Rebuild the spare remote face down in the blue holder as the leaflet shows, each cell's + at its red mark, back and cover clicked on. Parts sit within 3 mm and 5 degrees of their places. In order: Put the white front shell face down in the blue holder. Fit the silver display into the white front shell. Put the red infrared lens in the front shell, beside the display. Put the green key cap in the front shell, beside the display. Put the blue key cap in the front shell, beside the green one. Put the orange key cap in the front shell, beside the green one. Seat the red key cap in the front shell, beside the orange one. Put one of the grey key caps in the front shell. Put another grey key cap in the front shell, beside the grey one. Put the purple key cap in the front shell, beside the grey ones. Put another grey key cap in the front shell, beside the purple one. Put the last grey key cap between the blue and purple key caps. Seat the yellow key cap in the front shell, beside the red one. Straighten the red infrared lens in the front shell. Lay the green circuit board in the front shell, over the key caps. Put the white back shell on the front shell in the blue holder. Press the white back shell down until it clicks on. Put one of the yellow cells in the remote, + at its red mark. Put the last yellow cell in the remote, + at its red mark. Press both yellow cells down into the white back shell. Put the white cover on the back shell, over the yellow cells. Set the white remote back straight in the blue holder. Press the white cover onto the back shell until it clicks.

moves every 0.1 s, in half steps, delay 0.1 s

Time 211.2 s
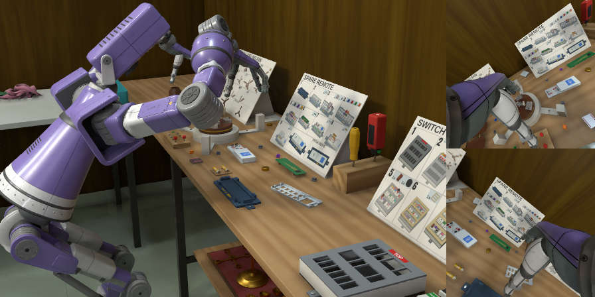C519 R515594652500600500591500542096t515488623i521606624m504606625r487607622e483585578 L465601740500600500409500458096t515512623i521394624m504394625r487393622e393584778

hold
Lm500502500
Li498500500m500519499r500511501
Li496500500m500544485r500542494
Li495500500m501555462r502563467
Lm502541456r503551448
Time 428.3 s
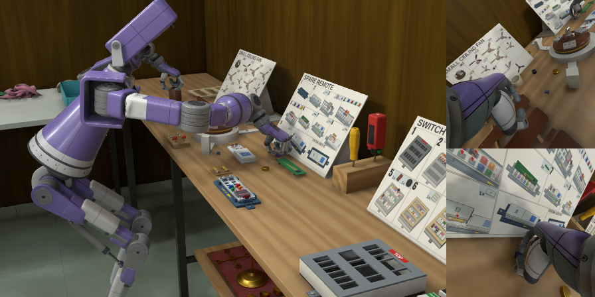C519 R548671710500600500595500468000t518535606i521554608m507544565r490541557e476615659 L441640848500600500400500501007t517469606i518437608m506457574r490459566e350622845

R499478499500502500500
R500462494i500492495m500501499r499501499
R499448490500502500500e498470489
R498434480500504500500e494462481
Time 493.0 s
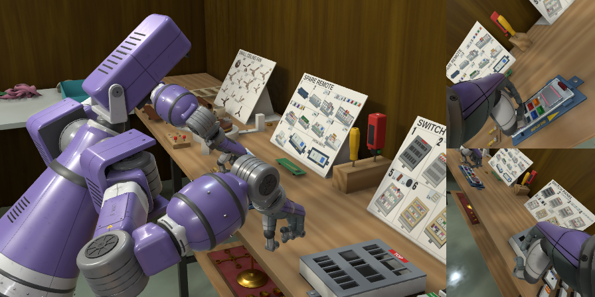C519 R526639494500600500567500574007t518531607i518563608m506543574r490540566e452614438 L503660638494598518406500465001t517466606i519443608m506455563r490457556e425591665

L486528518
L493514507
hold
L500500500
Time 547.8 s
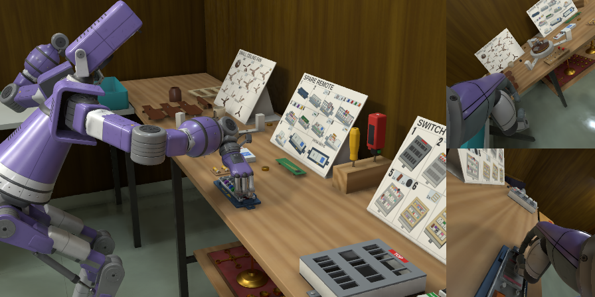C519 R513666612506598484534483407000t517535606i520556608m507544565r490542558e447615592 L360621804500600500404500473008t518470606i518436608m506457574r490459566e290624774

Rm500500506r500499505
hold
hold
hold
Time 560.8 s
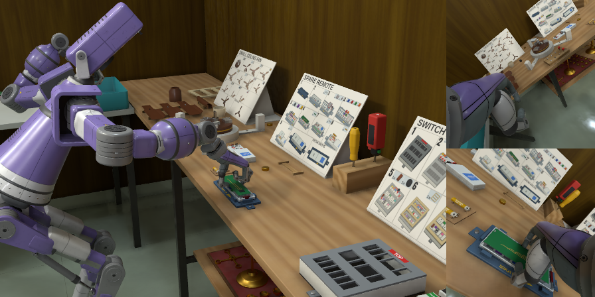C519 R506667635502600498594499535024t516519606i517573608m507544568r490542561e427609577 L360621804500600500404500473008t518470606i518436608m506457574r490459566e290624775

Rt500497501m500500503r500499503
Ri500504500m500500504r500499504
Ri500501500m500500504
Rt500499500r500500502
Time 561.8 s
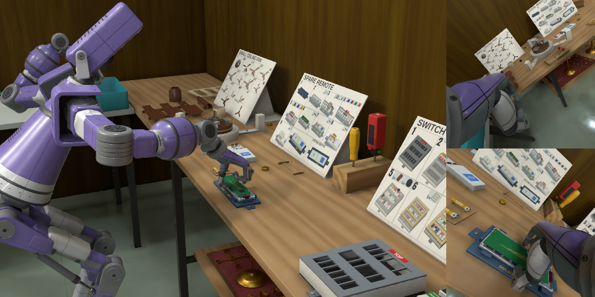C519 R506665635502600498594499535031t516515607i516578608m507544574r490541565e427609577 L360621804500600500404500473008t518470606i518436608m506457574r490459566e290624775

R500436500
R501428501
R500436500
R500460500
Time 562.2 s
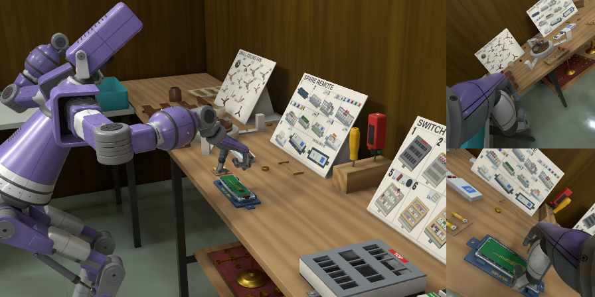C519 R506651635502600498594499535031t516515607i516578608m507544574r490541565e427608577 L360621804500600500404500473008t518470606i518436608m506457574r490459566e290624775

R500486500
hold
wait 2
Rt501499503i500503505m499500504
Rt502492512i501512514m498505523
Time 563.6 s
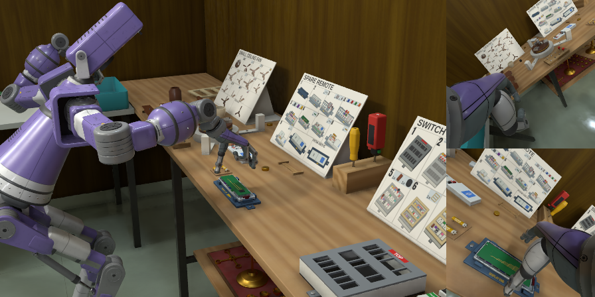C519 R506650635502600498594499535096t515488623i523606624m506606626r490541565e427608577 L360621804500600500404500473008t518470606i518436608m506457574r490459566e290624775

R503498540t500508501i500492501m500492499
R507498574500502500500t500512501i500489501m500489499
R509496601t500514501i500488500m500488500
R511496618500502500500i500491500m500494501e583496563
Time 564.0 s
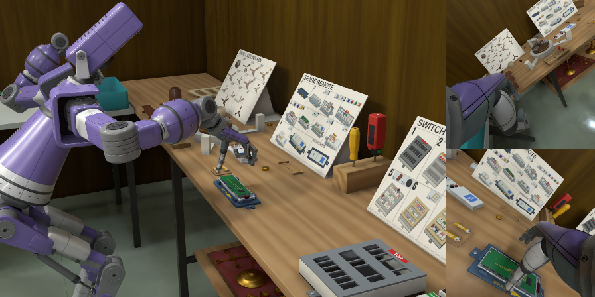C519 R507649646502600498594499534085t515496624i523596626m506597625r490541565e436608583 L360621804500600500404500473008t518470606i518436608m506457574r490459566e290624775

R512496628501504499500i500495500m500495500e583492573
R513494633501504499500t499502498i500497500m500496500e584492586
R512496631t500498500i500497500m500495500e578496594
R510496632503502500500t499500500i500499500m500498500e572496602
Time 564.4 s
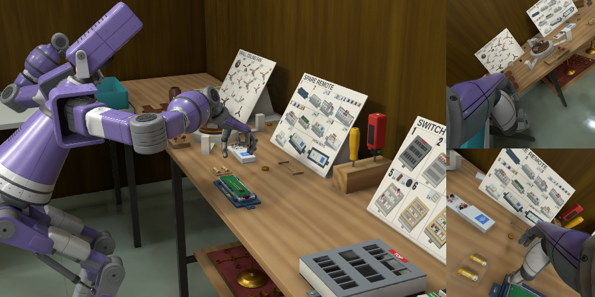C519 R510648672502600499595499532069t515505625i523589625m506589625r490541565e454607600 L360621804500600500404500473008t518470606i518436608m506457574r490459566e290624775

R512496634t500501500e563494607
R512498631501504499500
R510502630
R508520615
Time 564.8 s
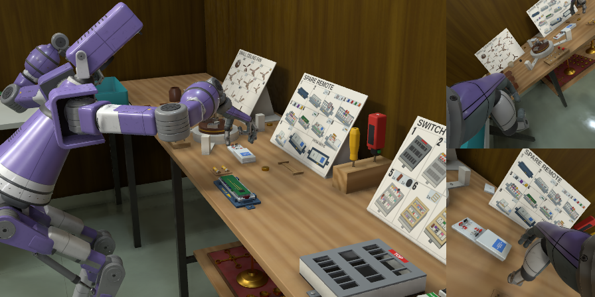C519 R512648699502600500595499530067t515505625i523588625m506588625r490541565e465606623 L360621804500600500404500473008t518470606i518436608m506457574r490459566e290624775

R508534594501502499500
R506540567e512514564
R503534540
R502522517
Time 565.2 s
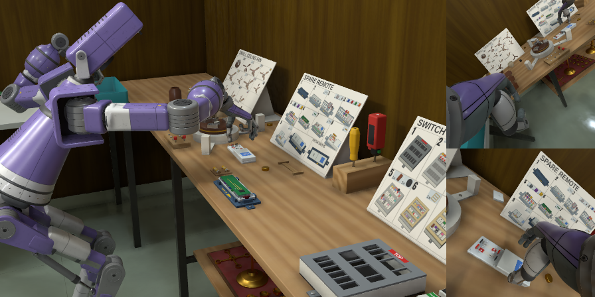C519 R514654717502600500596498529067t515506625i523588625m506588625r490541565e468609637 L360621804500600500404500473008t518470606i518436608m506457574r490459566e290624775

hold
hold
hold
R500506500
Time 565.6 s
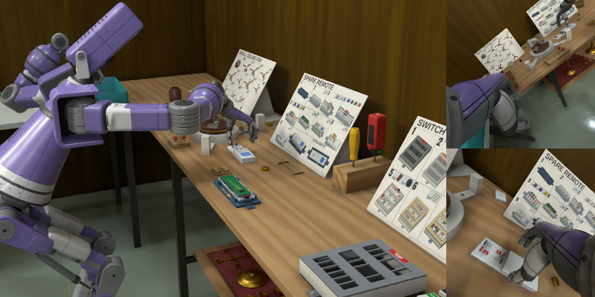C519 R514656719502600500596498529067t515506625i523588625m506588625r490541565e468609638 L360621804500600500404500473008t518470606i518436608m506457574r490459566e290624775

R501514499
R501524499
R501530499
R500530500
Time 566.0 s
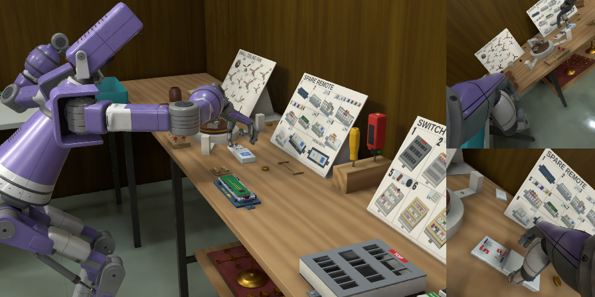C519 R514659718502600500596498529067t515506625i523588625m506588625r490541565e468612638 L360621804500600500404500473008t518470606i518436608m506457574r490459566e290624775

R500528500
R500522500
R500520500
R500514500
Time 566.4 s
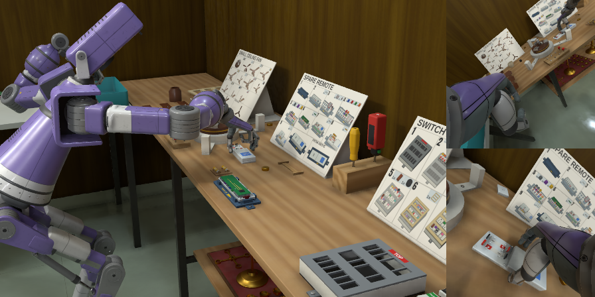C519 R514665718502600500596498529067t515506625i523588625m506588625r490541565e468614638 L360621804500600500404500473008t518470606i518436608m506457574r490459566e290624775

R500510500
hold
R500502500
hold
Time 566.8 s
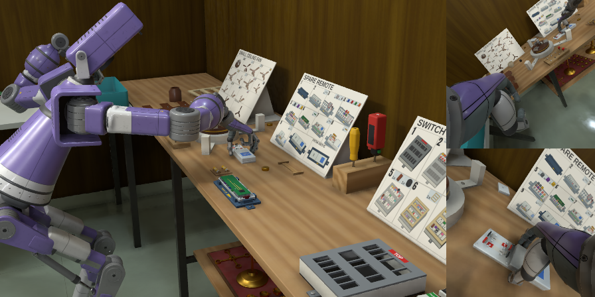C519 R514667718502600500596498529067t515506625i523588625m506588625r490541565e468615638 L360621804500600500404500473008t518470606i518436608m506457574r490459566e290624775

hold
Rt500504500i500495500m500495500
hold
Rm500495500
Rt500504500i500495500m500495500
Rt500504500i500495500m500495500
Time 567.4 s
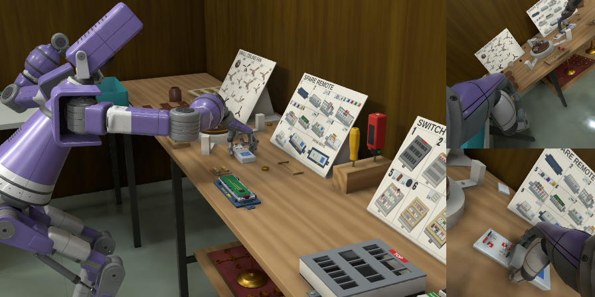C519 R514667718502600500596498529059t515509625i523583625m506583625r490541565e468615638 L360621804500600500404500473008t518470606i518436608m506457574r490459566e290624775

Ri500495500m500495500
Rt500504500i500495500m500495500
Rt500499500i501500500m501500500
Rt500507499i500498499m500498499
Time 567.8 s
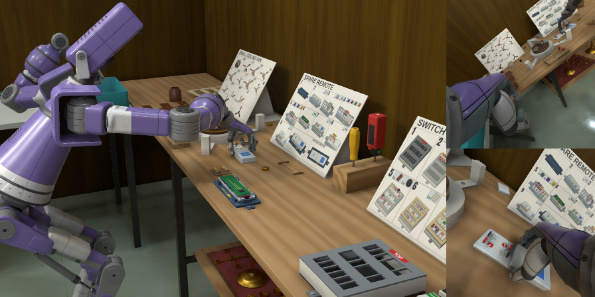C519 R514667718502600500596498529051t515511625i523578626m506578626r490541565e468615638 L360621804500600500404500473008t518470606i518436608m506457574r490459566e290624775

Rt501514498i500495499m500495498r500500497
Rt501518498i499492499m500492498
Rr500500497
Rt501518498i499490499m500490498r500500497
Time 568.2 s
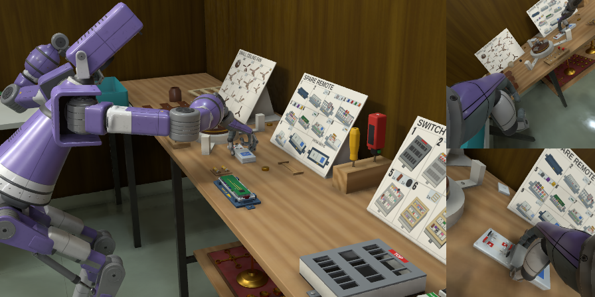C519 R514667718502600500596498529049t515514624i524578625m507578625r490541563e468615638 L360621804500600500404500473008t518470606i518436608m506457574r490459566e290624775

hold
Rr500500497
hold
Rr500501497
hold
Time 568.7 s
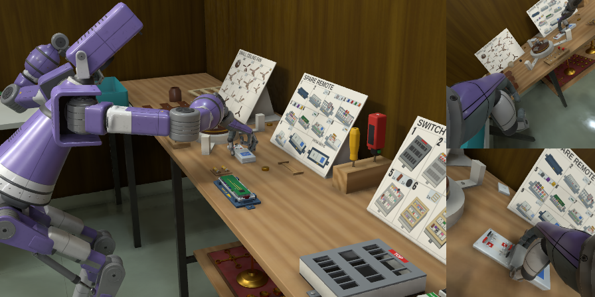C519 R514667718502600500596498529049t515513625i524577625m507577625r490541558e468615638 L360621804500600500404500473008t518470606i518436608m506457574r490459566e290624775

R500498500
R500492500r500501498
R500482500
R499470496e500480494
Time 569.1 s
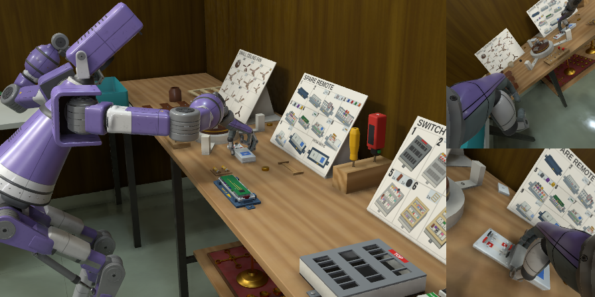C519 R514665718502600500596498529049t515513625i524577625m507577625r490542556e468615638 L360621804500600500404500473008t518470606i518436608m506457574r490459566e290624775

R499454493e501472492
R498442483e498468480
R496438469
R496444450
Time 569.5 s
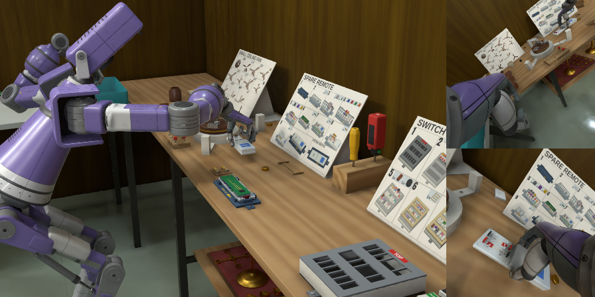C519 R514654715502600501596498529049t515513625i524577625m507577625r490543556e468609634 L360621804500600500404500473008t518470606i518436608m506457574r490459566e290624775

R496452432500498503500
R495468416
R493484402500498500500
R491496396500498500500e462494403
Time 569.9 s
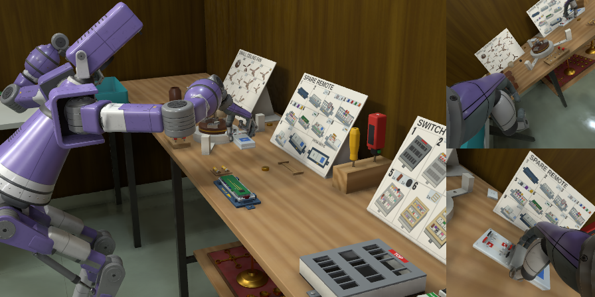C519 R512647698502600501595498530049t515513625i524577625m507577625r490543556e464607619 L360621804500600500404500473008t518470606i518436608m506457574r490459566e290624775

R493500392
R492498395499498501500
R492500395
R491500390500498500500
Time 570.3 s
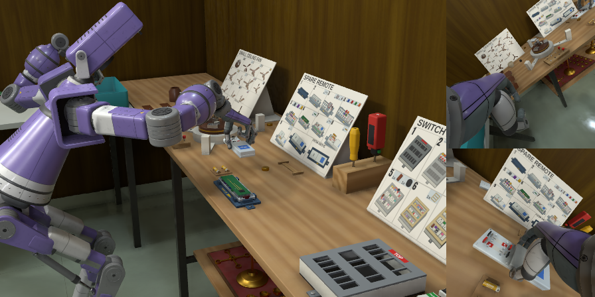C519 R511647676502600500595498531049t515513625i524577625m507577625r490543556e454607600 L360621804500600500404500473008t518470606i518436608m506457574r490459566e290624775

R491500390501498501500
R491500393
R492504397499498501500
R492514400
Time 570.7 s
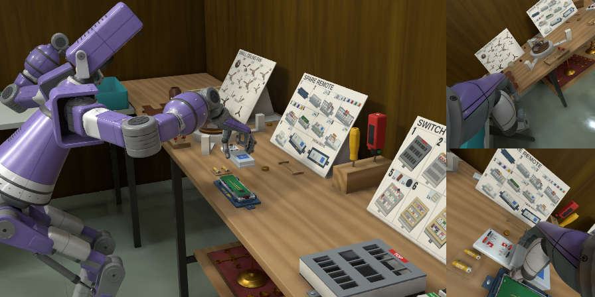C519 R509647653502600501595498533049t515513625i524577625m507577625r490543556e439608585 L360621804500600500404500473008t518470606i518436608m506457574r490459566e290624775

R493524407500498500500
R494532420500498500500
R494536436
R497532454
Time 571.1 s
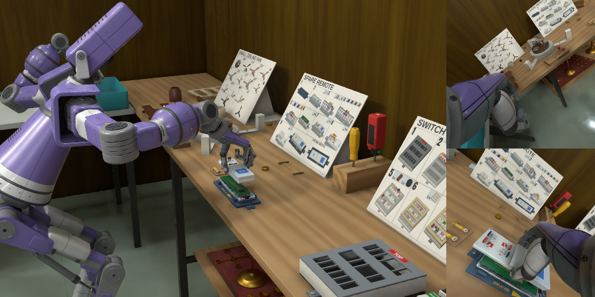C519 R507653637502600501594498534049t515513625i524577625m507577625r490543556e428608577 L360621804500600500404500473008t518470606i518436608m506457574r490459566e290624775

R499528469
R500518484
R499508493
hold
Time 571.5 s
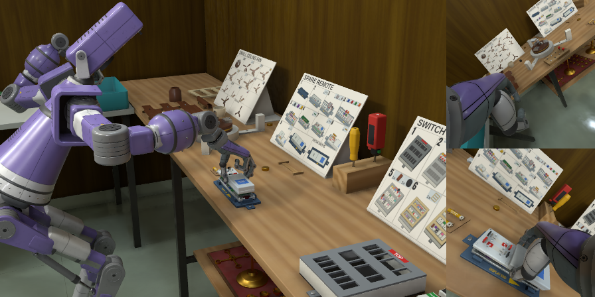C519 R507657632502600501594498534049t515513625i524577625m507577625r490543556e425608576 L360621804500600500404500473008t518470606i518436608m506457574r490459566e290624775

hold
hold
R501502501500498500500
R501506501
R500510500499500499500t502519497m499491498r500501500
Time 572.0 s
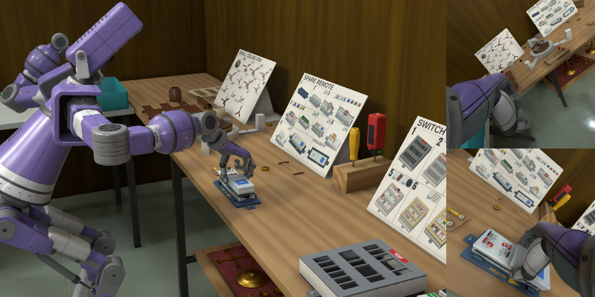C519 R507658632502600501594498535049t515513625i524577625m507577625r490543556e425608576 L360621804500600500404500473008t518470606i518436608m506457574r490459566e290624775

R500512500
R499512501
R500512500
R500510500
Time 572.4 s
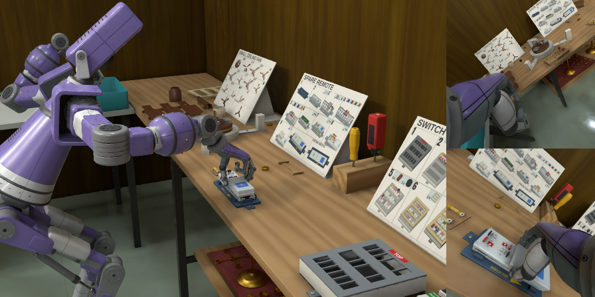C519 R507660632502600500594498534049t516513624i524577625m506577625r490543556e425609576 L360621804500600500404500473008t518470606i518436608m506457574r490459566e290624775

R500508500
R500506500
R500506500500498500500
hold
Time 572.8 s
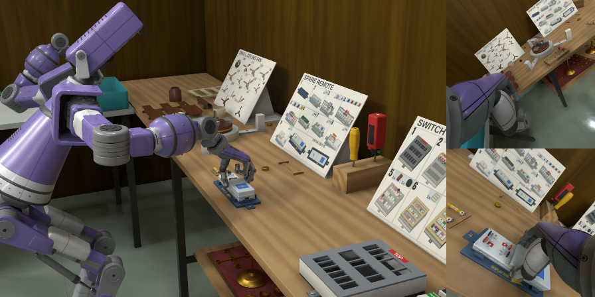C519 R507661633503600500594497535049t516513624i524577625m506577625r490543556e425609576 L360621804500600500404500473008t518470606i518436608m506457574r490459566e290624775

R500506500500500500500
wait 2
Rt501514498i500493499m500494499
Rt500505500i500498500m500498500
Rt500499500i500501500m500501500
Rt500499500m500501500
Rt500499500i500502500m500502500
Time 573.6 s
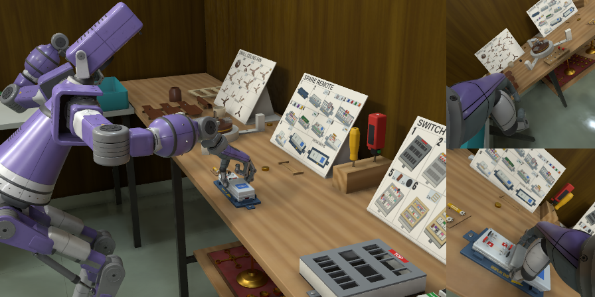C519 R507662633503600500594497535052t516511624i524579625m506578625r490543556e425609576 L360621804500600500404500473008t518470606i518436608m506457574r490459566e290624775

Rt500498500i500502500m500502500
Rt500495500i500506500m500506500r500499502
Rt500496500r500499505
Rt500499500r500499505
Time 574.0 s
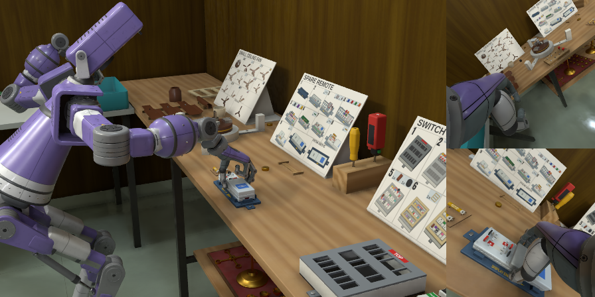C519 R507662633503600500594498535061t516507624i524584625m506584625r490543558e425609576 L360621804500600500404500473008t518470606i518436608m506457574r490459566e290624775

Rr500499505
Rr500499505
Rr500499504
Rr500499503
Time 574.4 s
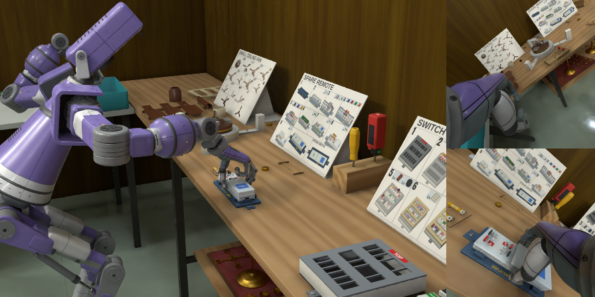C519 R507662633503600500594498535062t516508624i524585625m506585625r490541564e425609576 L360621804500600500404500473008t518470606i518436608m506457574r490459566e290624775

hold
hold
R500492500
R500486500
R500476500
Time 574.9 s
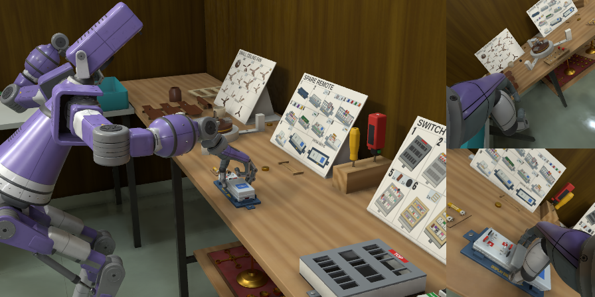C519 R507661632503600500594498535062t516508624i524585625m506585625r490540566e425609576 L360621804500600500404500473008t518470606i518436608m506457574r490459566e290624775

R501472501
R500474503500500503500
R500480503498500504500
R500490503498500504500
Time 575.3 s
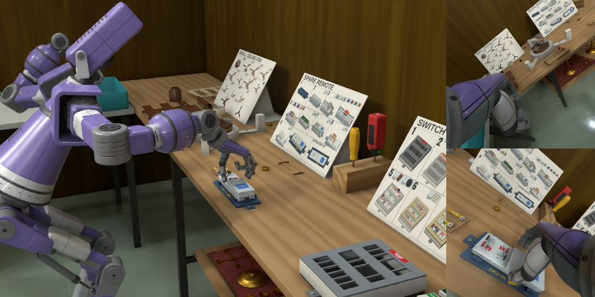C519 R507655633501600500594499535062t516508624i524585625m506585625r490540566e426608576 L360621804500600500404500473008t518470606i518436608m506457574r490459566e290624775

R500496500
R500500500
hold
hold
hold
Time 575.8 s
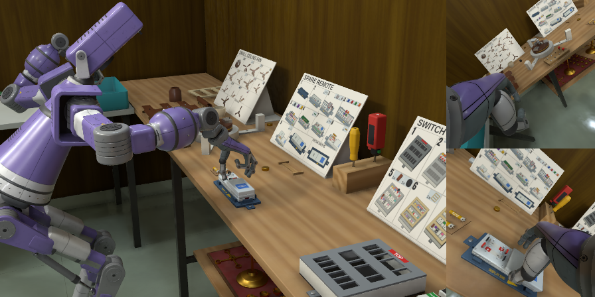C519 R507655633500600499594500535062t516508624i524585625m506585625r490540566e426608576 L360621804500600500404500473008t518470606i518436608m506457574r490459566e290624775

Rt499506500i500494500m500495500
Rt499512500i500489500m500489500
Rt500512500i500488500m500488500
Rt500511500i500488500m500488500
Rt500509500i500495500m500495500
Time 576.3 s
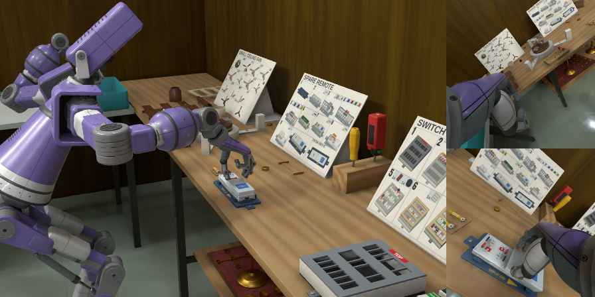C519 R507655633500600499594500535036t515521624i524572625m506572625r490540566e426608576 L360621804500600500404500473008t518470606i518436608m506457574r490459566e290624775

Rt500503500i500495500m500495500
Rt500503500i500497500m500497500
Rt500504499m500497499
Rt501516496i499492498m500492497r500500498
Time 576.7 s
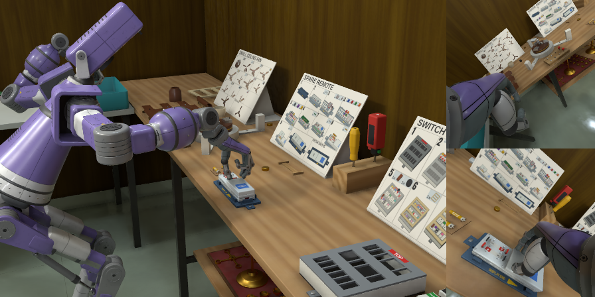C519 R507655633500600499594500535026t515526624i524567625m506567625r490540566e426608576 L360621804500600500404500473008t518470606i518436608m506457574r490459566e290624775

Rt500503500i500498500m500499500r500500501
Rt501510498i499494499m500495499r500500499
Rt499492502i500504501m500504502r500500501
hold
